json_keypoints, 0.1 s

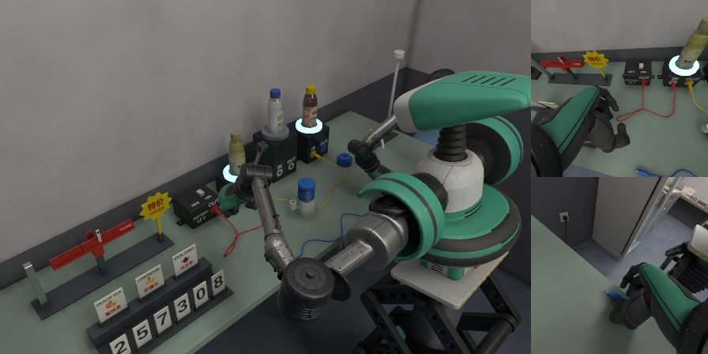R 322 -229 17, 8 -26 -96, -96 -28 -1, 14, tips 17 26 106, 17 67 107, 6 43 74, -10 40 66, -22 39 60. L 443 328 193, 6 -40 -91, -87 -47 16, 14, tips 17 -26 106, 17 -68 108, 7 -44 74, -10 -40 66, -22 -40 59. Base. Camera -330 953 1012, 60 -55 -58, -68 -73 -1
{"right": {"points": [312.4, -197.6, 132.5, 338.4, -223.9, 17.1, 305.9, -233.5, 16.9], "thumb": [16.6, 26.4, 106.1], "index": [17.4, 67.4, 107.3], "middle": [6.4, 43.3, 74.0], "ring": [-10.0, 39.8, 66.1], "little": [-21.5, 38.6, 59.8]}, "left": {"points": [436.4, 376.6, 302.2, 428.3, 319.9, 195.4, 458.1, 336.2, 190.1], "thumb": [17.1, -26.3, 106.3], "index": [17.1, -67.6, 107.8], "middle": [6.6, -43.6, 73.8], "ring": [-9.6, -40.4, 66.1], "little": [-21.7, -39.5, 59.0]}, "base": [0.0, 0.0, 0.000]}

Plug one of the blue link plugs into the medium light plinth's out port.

{"right": {"points": [312.5, -198.6, 128.1, 338.7, -224.9, 12.7, 305.8, -234.6, 12.5], "thumb": [16.2, 26.1, 105.9], "index": [17.3, 68.0, 107.2], "middle": [5.7, 43.8, 73.8], "ring": [-10.1, 39.8, 66.0], "little": [-21.3, 38.6, 59.9]}, "left": {"points": [436.3, 376.7, 302.2, 428.1, 319.8, 195.4, 458.3, 336.3, 190.0], "thumb": [16.9, -26.0, 106.1], "index": [17.0, -68.3, 107.5], "middle": [6.6, -43.6, 73.9], "ring": [-9.6, -40.5, 65.7], "little": [-21.3, -39.5, 58.3]}}
